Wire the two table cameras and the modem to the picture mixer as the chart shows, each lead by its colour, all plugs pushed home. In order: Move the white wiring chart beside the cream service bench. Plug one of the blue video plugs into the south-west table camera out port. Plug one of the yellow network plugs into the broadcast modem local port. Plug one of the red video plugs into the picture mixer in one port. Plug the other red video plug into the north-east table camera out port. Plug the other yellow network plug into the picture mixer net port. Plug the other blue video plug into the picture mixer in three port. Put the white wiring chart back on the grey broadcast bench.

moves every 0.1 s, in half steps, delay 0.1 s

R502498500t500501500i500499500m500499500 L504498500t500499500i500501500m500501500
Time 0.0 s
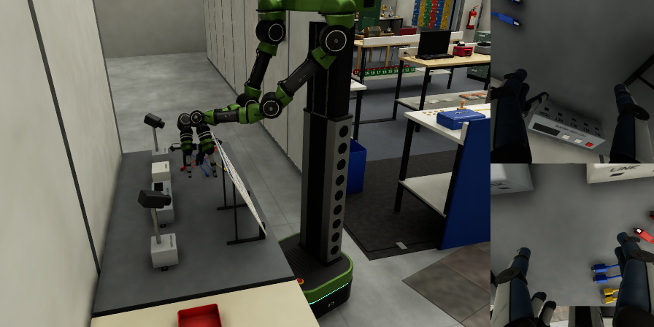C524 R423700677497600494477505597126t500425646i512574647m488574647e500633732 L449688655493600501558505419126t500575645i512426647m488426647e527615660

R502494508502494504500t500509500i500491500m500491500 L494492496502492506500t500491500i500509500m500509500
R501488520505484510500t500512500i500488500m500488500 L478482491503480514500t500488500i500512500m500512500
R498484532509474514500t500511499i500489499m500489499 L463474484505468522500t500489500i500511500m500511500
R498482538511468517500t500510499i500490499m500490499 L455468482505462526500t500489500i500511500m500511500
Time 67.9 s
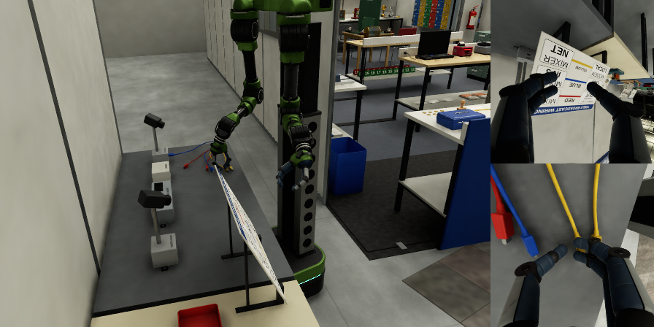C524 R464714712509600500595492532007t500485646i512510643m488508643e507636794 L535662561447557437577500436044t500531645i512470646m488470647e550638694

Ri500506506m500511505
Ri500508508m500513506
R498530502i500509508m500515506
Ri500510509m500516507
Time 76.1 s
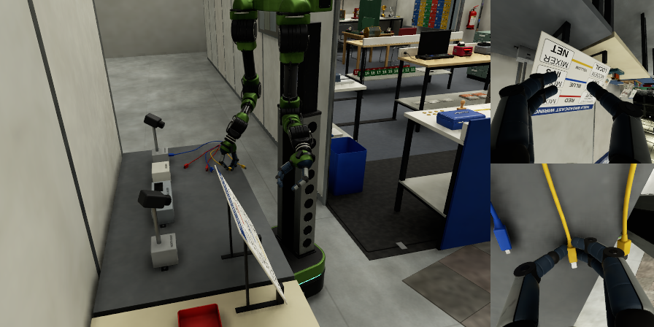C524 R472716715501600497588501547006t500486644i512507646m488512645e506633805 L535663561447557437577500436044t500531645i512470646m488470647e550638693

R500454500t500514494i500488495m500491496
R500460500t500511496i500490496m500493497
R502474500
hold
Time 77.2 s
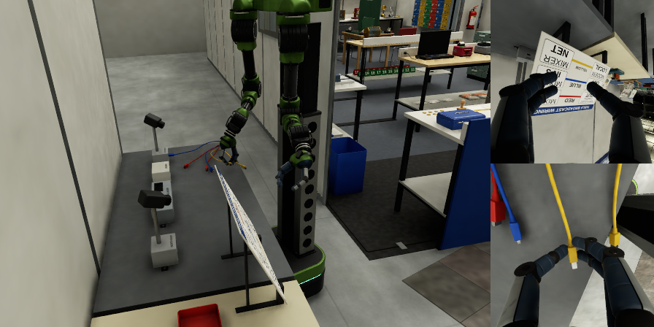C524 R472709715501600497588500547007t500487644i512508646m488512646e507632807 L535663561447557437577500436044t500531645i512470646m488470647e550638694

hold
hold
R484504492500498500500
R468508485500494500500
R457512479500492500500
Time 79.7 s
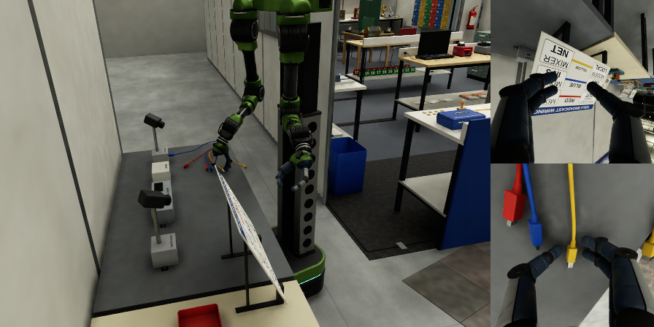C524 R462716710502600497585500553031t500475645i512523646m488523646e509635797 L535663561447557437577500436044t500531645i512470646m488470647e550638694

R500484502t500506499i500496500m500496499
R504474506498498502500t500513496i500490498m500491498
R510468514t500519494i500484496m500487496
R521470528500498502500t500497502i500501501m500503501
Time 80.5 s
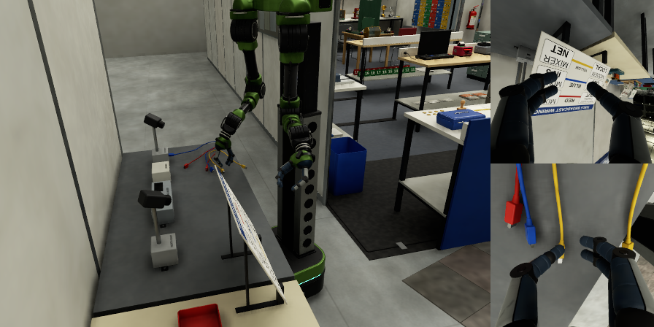C524 R467710718501600497584501554026t500478646i512521646m488521646e512631808 L535663561447557437577500436044t500531645i512470646m488470647e550638693

R552490575
R552492575
R552492575502498500500
R548494567
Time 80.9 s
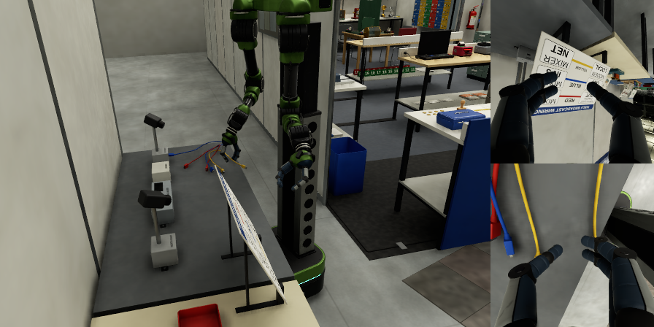C524 R476709730500600499584501555028t500477646i512521646m488522646e509624821 L535663561447557437577500436044t500531645i512470646m488470647e550638693

R537494553502500500500
R523496535502500500500
R512498520
hold
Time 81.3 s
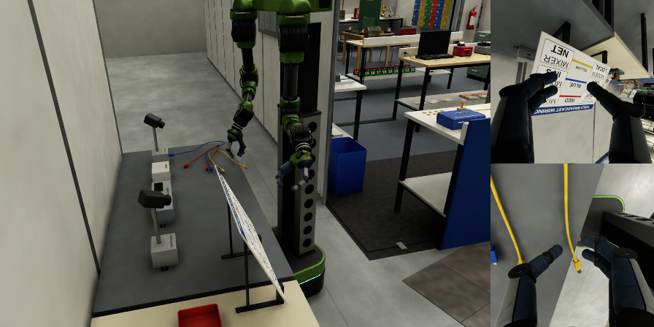C524 R481708738500600499584501555028t500477646i512521646m488522646e502620828 L535662561447557437577500436044t500531645i512470646m488470647e550638693

hold
hold
hold
hold
hold
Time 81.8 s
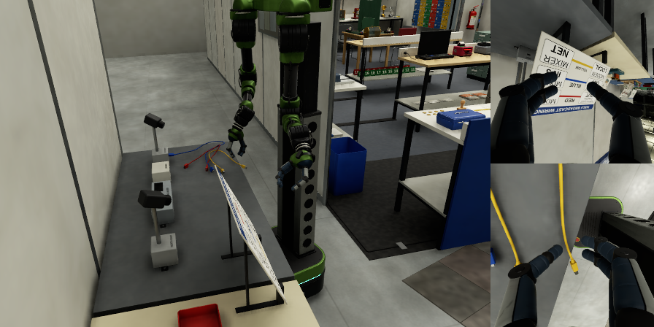C524 R482708739500600500584500555028t500477646i512521646m488522646e502620829 L535663561447557437577500436044t500531645i512470646m488470647e550638693

R492508498500498500500t500506500i500495500m500495500
R484518498500494500500
R480524498500494500500t500505500i500495500m500495500
R482526498500494502500t500503499i500498500m500498500
R488526500t500508497i500494498m500494498
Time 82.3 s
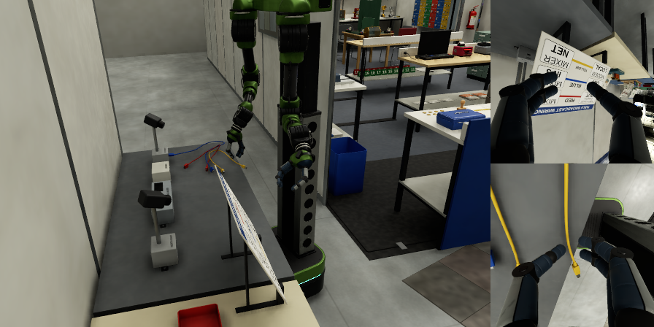C524 R479710739500600500582500557018t500482646i512517647m488517647e509621826 L535663561447557437577500436044t500531645i512470646m488470647e550638694

R492526500500496500500t500501500i500499500m500499500
R496526500
R498524500
R500518500
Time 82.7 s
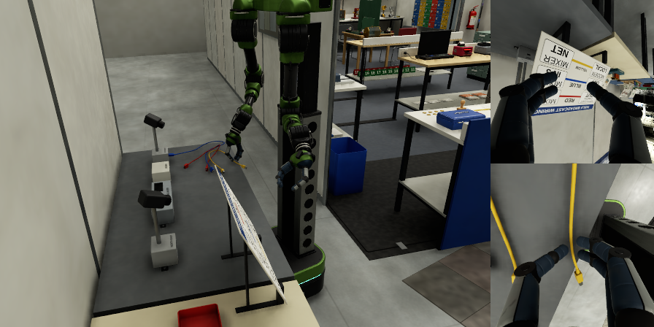C524 R478715739500600500581500559014t500485645i512515646m488515646e512622824 L535663561447557437577500436044t500531645i512470646m488470647e550638694

Rt500499500
hold
hold
Rt500503500i500496500m500496500
Rt500504500
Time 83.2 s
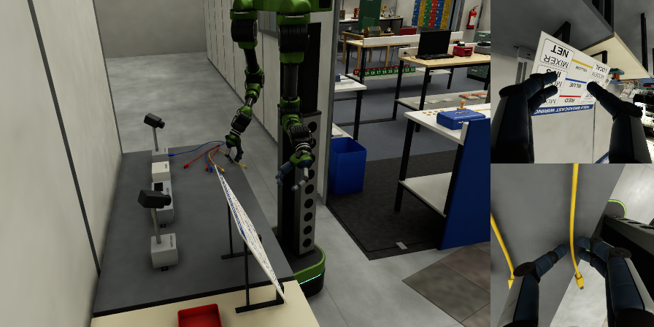C524 R478716739500600500581500559013t500484645i512515646m488515646e512622824 L535663561447557437577500436044t500531645i512470646m488470647e550638694

Ri500495500m500495500
Rt500504500i500495500m500495500
Rt500504500i500495500m500495500
Rt500504500i500495500m500495500
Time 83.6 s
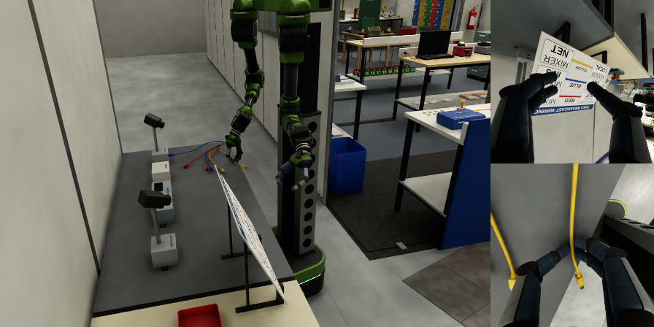C524 R478716738500600500581500559003t500489645i512509647m488509647e512622824 L535663561447557437577500436044t500531645i512470646m488470647e550638694

Rt500504500i500495500m500495500
Rt500505500i500495500m500495500
Rt500506500i500494500m500494500
Rt500501499i500493499m500493499
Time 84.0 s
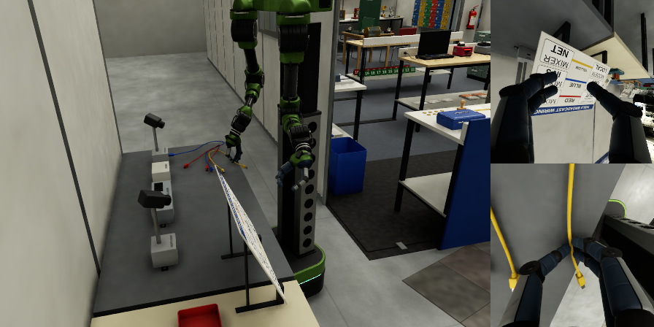C524 R478716738500600500581500559001t500490647i512507648m488507648e512622824 L535663561447557437577500436044t500531645i512470646m488470647e550638694

Rt500506498i500495498m500495498
Rt500512495i500491496m500491496
Rt500517492i500488494m500488494
Rt500518492i500487494m500487494
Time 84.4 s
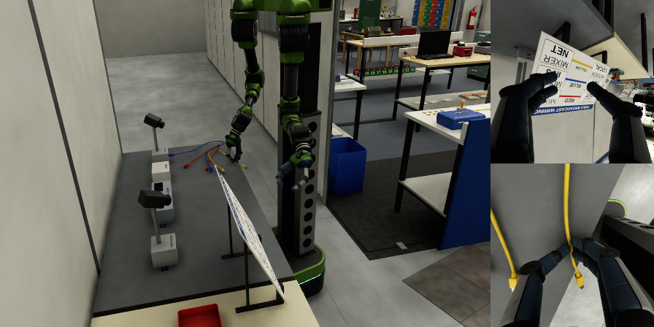C524 R478716738500600500581500559000t500490647i512505648m488506648e512622824 L535663561447557437577500436044t500531645i512470646m488470647e550638694

hold
hold
hold
hold
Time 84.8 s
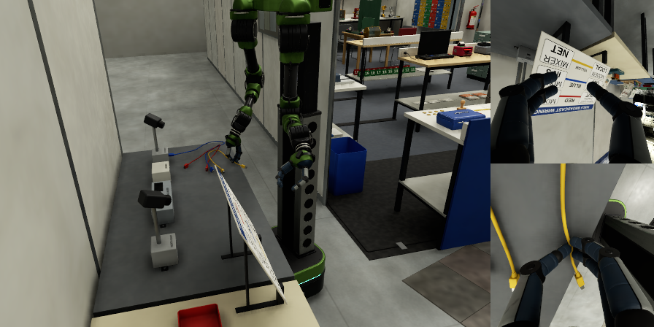C524 R478716738500600500581500559000t500490646i512505647m488506648e512622824 L535663561447557437577500436044t500531645i512470646m488470647e550638694

R502502502
R502488502
R500472502
R498458500500502500500
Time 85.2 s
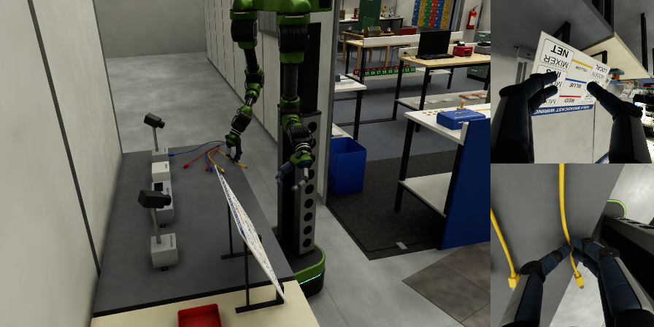C524 R478715739500600500581500559000t500490646i512505647m488506648e512622824 L535663561447557437577500436044t500531645i512470646m488470647e550638693

R496454500500504500500
R490460496500512500500
R482470492500520500500
R470484489500530500500
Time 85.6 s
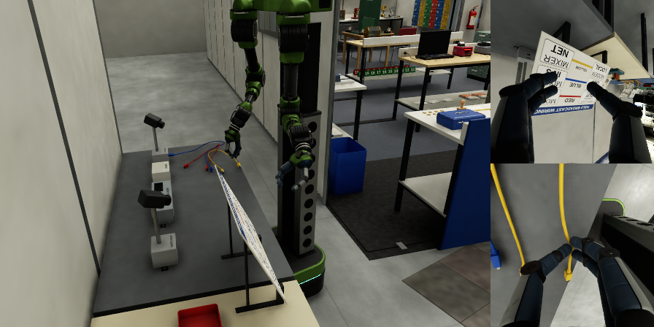C524 R476708738500600500584500554000t500491646i512505647m488506648e514621825 L535662561447557437577500436044t500531645i512470646m488470647e550638693

R462496487500536500500
R464508487500534500500
R470516491500530500500
R480526492500520502500
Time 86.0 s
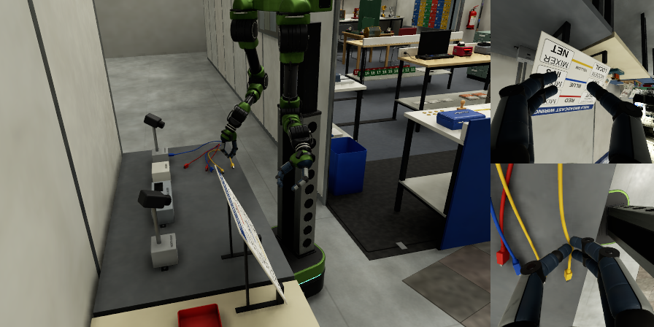C524 R471708736500600500593500538000t500491646i512505647m488505647e517625819 L535663561447557437577500436044t500531645i512470646m488470647e550638694

R488534496502512502500
R494538498
R498538500
R500528500
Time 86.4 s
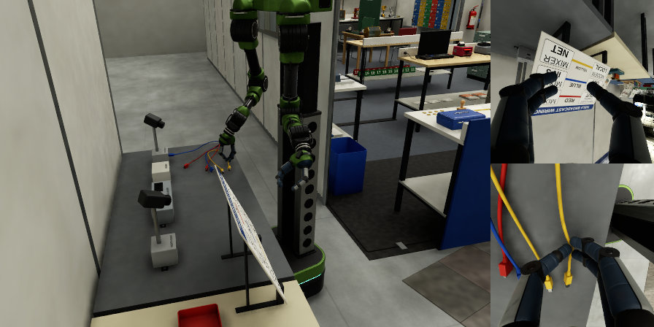C524 R469714736500600500595500533000t500491646i512505647m488505647e516627815 L535663561447557437577500436044t500531645i512470646m488470647e550638693

hold
R500506502498500500500
hold
hold
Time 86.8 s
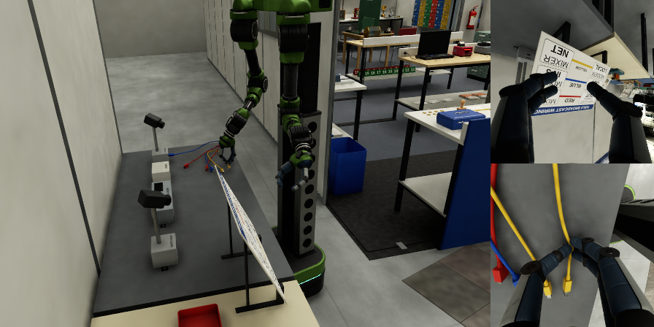C524 R469716735500600500595501533000t500491646i512505647m488505647e516627815 L535663561447557437577500436044t500531645i512470646m488470647e550638694

hold
Ri500488494
Rt500508495i500496496m500495496
Rt500492499i500511499m500511499
Rt500480500i500523500m500523500
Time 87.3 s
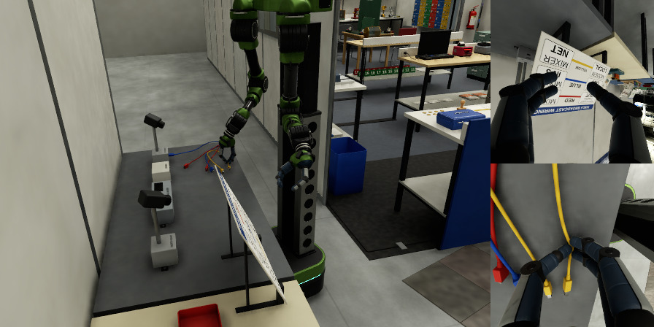C524 R469716736500600500595501533000t500491645i512506647m488506647e516627815 L535663561447557437577500436044t500531645i512470646m488470647e550638693

Rt500477500i500524500m500525500
Rt500484500m500516500
Ri500511500m500508500
Rt500499500i500504500m500502500
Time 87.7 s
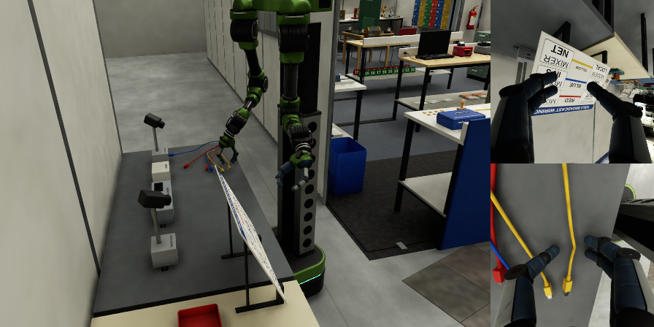C524 R469716736500600500595500532043t500469645i512529646m488529646e516627815 L535663561447557437577500436044t500531645i512470646m488470647e550638694

R500498500i500501500
R500488500
R500476500i500499500
R500468498
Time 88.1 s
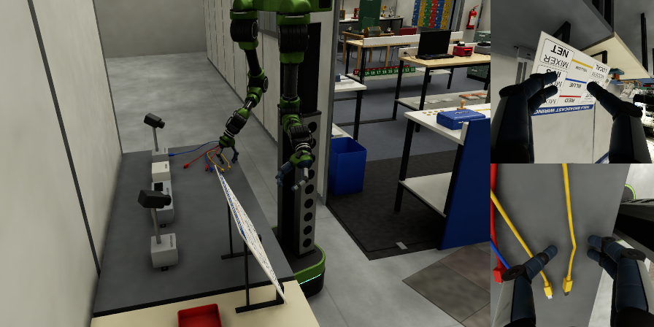C524 R469715736500600500595501533045t500469645i512531646m488530646e516627815 L535663561447557437577500436044t500531645i512470646m488470647e550638694

R498466492
R493470478500498498500
R489476464500496498500
R485480446498496498500
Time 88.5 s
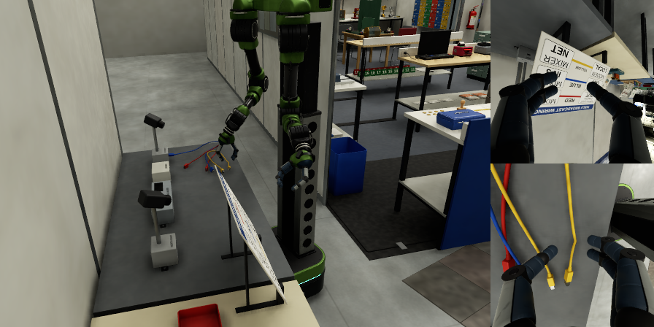C524 R468710734500600500594500533044t500469645i512531646m488530646e516627814 L535662561447557437577500436044t500531645i512470646m488470647e550638694

R484486434498494498500
R482488424496494498500
R480490420496494498500
R480490420496494498500
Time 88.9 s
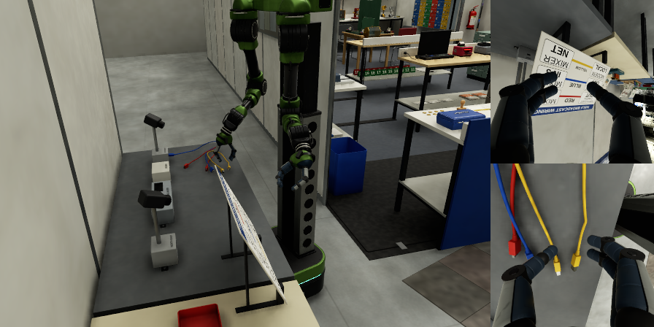C524 R466708723501600498593500536044t500469645i512531646m488530646e512632807 L535663561447557437577500436044t500531645i512470646m488470647e550638694

R480490422496494498500
R484492434
R487492452496496500500
R493496472
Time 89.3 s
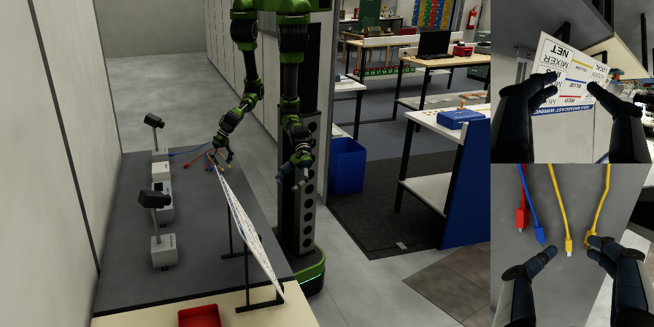C524 R463706711502600496592499539044t500469645i512531646m488530646e508635798 L535663561447557437577500436044t500531645i512470646m488470647e550638694

hold
hold
hold
hold
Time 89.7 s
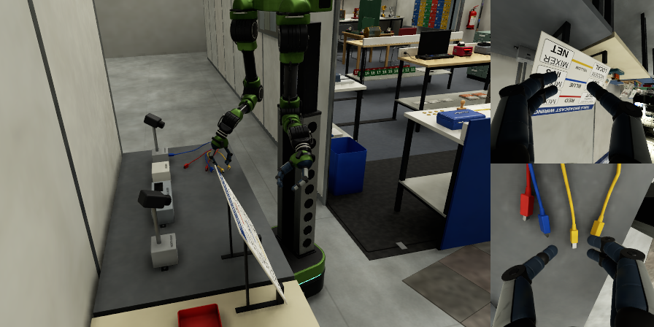C524 R462706708502600495592500540044t500469645i512531646m488530646e508636797 L535663561447557437577500436044t500531645i512470646m488470647e550638694

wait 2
R496506502506504486500t500507500i500493500m500493500
R492512506509508474500t500501500i500499500m500499500
R488516506513510464500t500505499i500496499m500496499
R488518506513510464500t500505500i500495500m500495500
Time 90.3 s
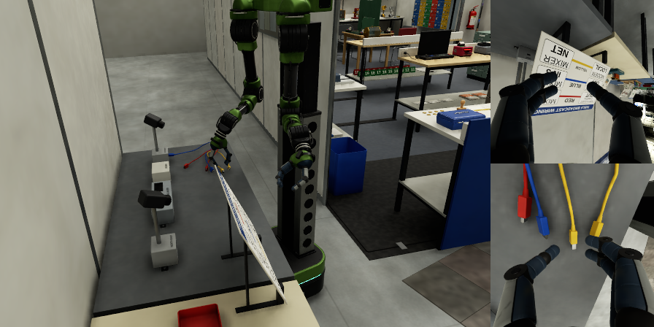C524 R461707708510599498592491537038t500472645i512527646m488527646e508637792 L535663561447557437577500436044t500531645i512470646m488470647e550638694

R492520504511510468500t500504500i500496500m500496500
R494520506509508474500t500504501i500496501m500496501
R500522506508506482500t500503500i500496500m500496500
R504522504t500503499i500498499m500498499
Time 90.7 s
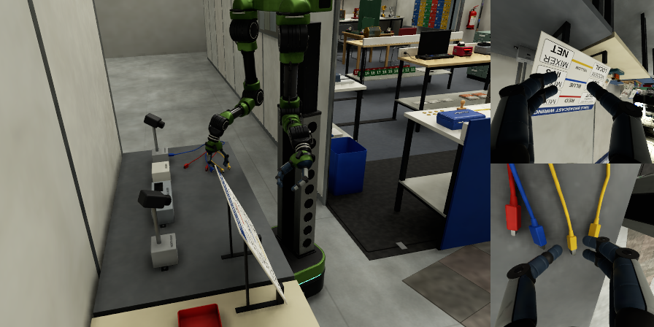C524 R460711709528596504591472531028t500477646i512523647m488522647e506639784 L535663561447557437577500436044t500531645i512470646m488470647e550638694

R508524504t500508497i500494498m500494498
R508522504500500498500t500502500i500499500m500499500
R506516502t500505499i500496500m500496500
R504508502t500508498i500493499m500493499
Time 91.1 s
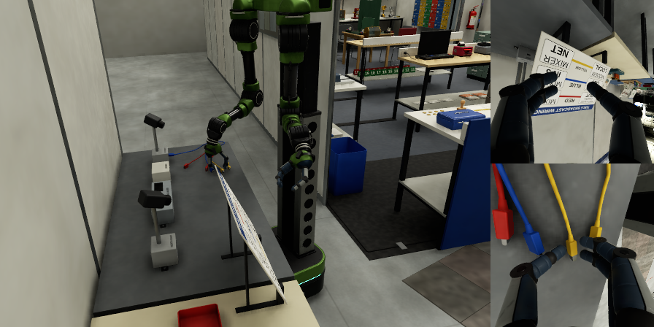C524 R461715710531595505590469530019t500482644i512519646m488518646e506639783 L535663561447557437577500436044t500531645i512470646m488470647e550638694

Rt500497501i500501501m500501501
hold
R502500502t500492502m500505501
hold
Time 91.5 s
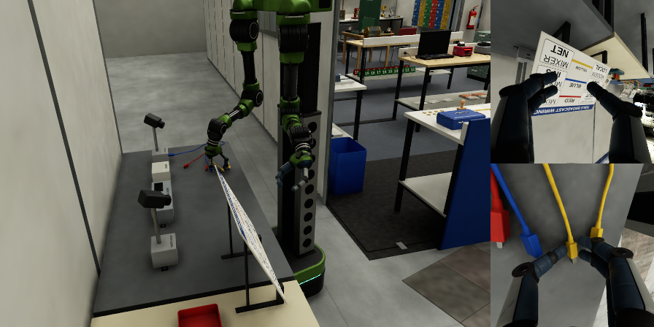C524 R462715710531595505590469530019t500483644i512518646m488518646e506639783 L535663561447557437577500436044t500531645i512470646m488470647e550638694

Rt500498501i500498500m500498500
Rt500502501i500495500m500495500
hold
Rt500503501i500495500m500495500
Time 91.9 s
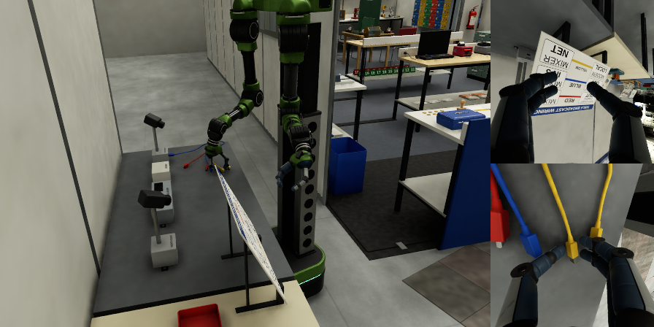C524 R462715710531595505590469530017t500483645i512516647m488516647e506639783 L535663561447557437577500436044t500531645i512470646m488470647e550638694

Rt500504500i500495500m500495500
Rt500504500i500495500m500495500
Rt500501499i500499499m500499499
Rt500506497i500495497m500495497
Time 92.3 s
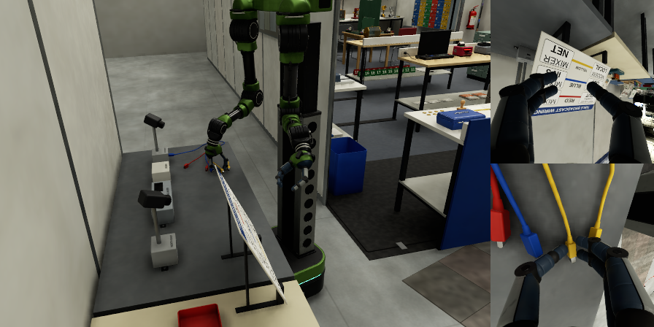C524 R461715710531595505590469530011t500485646i512513647m488513647e506639783 L535663561447557437577500436044t500531645i512470646m488470647e550638694

Rt500512495i500491496m500491496
Rt500514494i500489496m500489496
hold
Rt500512495
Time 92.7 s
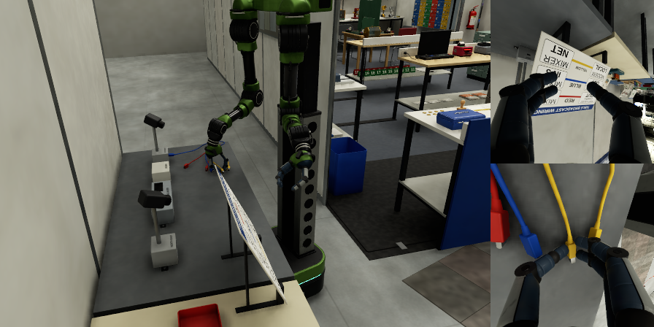C524 R462715710531595505590469530008t500487644i512512646m488512646e506639783 L535663561447557437577500436044t500531645i512470646m488470647e550638694

Rt500508497i500493498m500493498
R500488500
R500472500i500493497
R498458500500502502500i500492497m500493497
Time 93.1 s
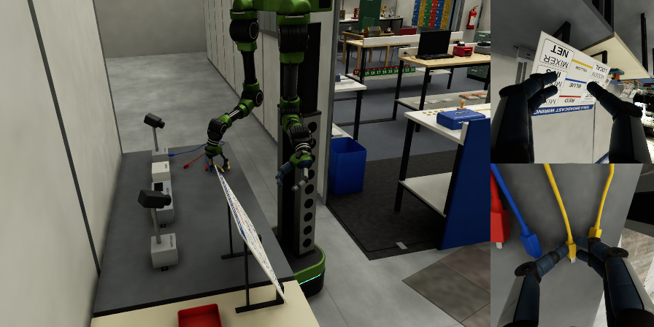C524 R462714710531595505590469530009t500487644i512513647m488512646e506639783 L535663561447557437577500436044t500531645i512470646m488470647e550638694

R494454498500504502500
R480460492500510506500
R462470485502516512500
R441482477502526518500
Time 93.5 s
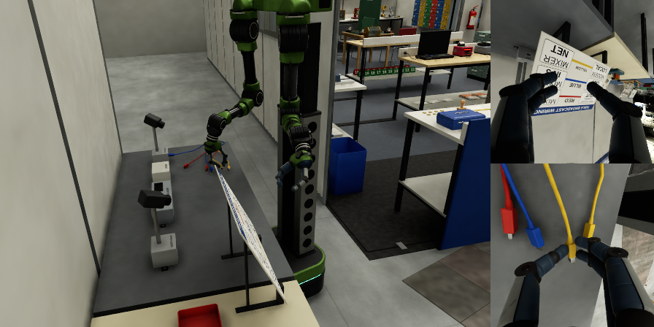C524 R460708709530595504592471527009t500486645i512512646m488512646e506639783 L535663561447557437577500436044t500531645i512470646m488470647e550638694

R427492470503534522500
R417498466503538524500
R411500464503540526500
R411502464503540528500t500510496i500491496m500492497
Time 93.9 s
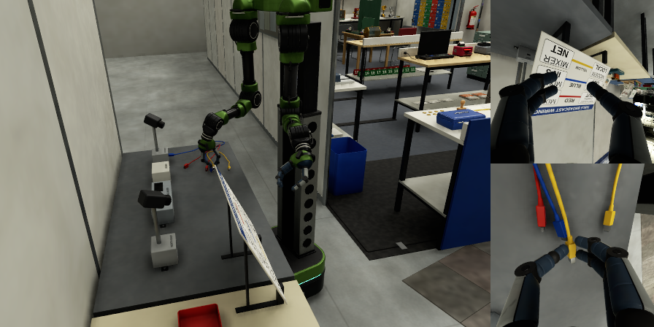C524 R447706704519598501598481508009t500486645i512512646m488512646e501640775 L535663561447557437577500436044t500531645i512470646m488470647e550638694

R413502464503538528500
R427508470503534524500
R441514475502526518500t500511495i500491496m500491496
R462524485502518512500i500490496
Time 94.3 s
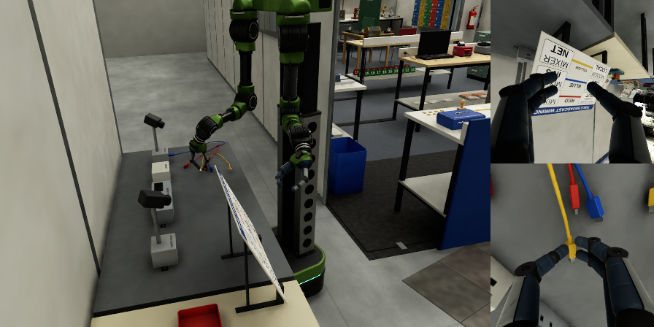C524 R433708698505600500599495487009t500487645i512512646m488512646e495640766 L535663561448557437577500436044t500531645i512470646m488470647e550638694

R480532492t500508497i500493497m500493497
R494538500500504504500
R500540502
R500532502
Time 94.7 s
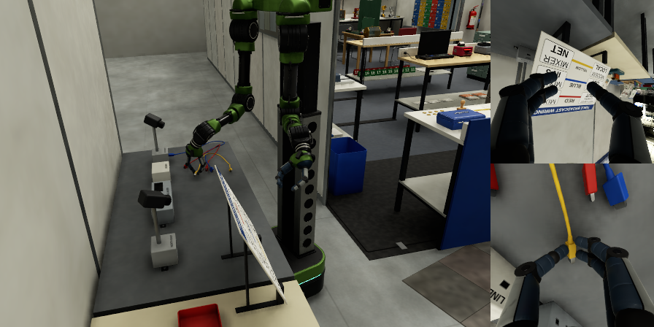C524 R430713696501600500598499482009t500486645i512512646m488512646e493639763 L535663561447557437577500436044t500531645i512470646m488470647e550638694

hold
Rt500509497i500492497
R502508502t500511496i500492497m500493498
Rt500513495i500491497m500492498
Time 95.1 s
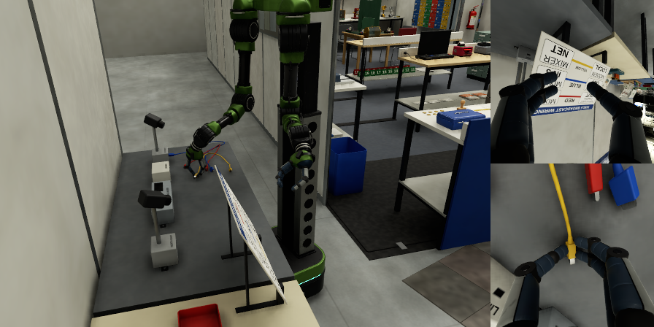C524 R429715696500600500598500482009t500486645i512512646m488511645e493639763 L535663561447557437577500436044t500531645i512470646m488470647e550638694

Rt500514494i500490496m500491497
Rt500509497i500494498m500494498
Rt500502500i500499500m500499500
Rt500499500i500501500m500501500
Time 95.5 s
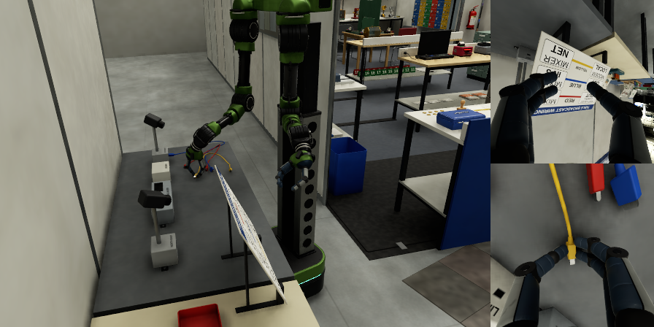C524 R429716697500600500598500482008t500486645i512511645m488511646e493639763 L535663561447557437577500436044t500531645i512470646m488470647e550638694

Rt500498500i500503500m500503500
Rt500496500i500504500m500504500
Rt500494500i500507500m500506500
R502500502t500484500i500515500m500515500
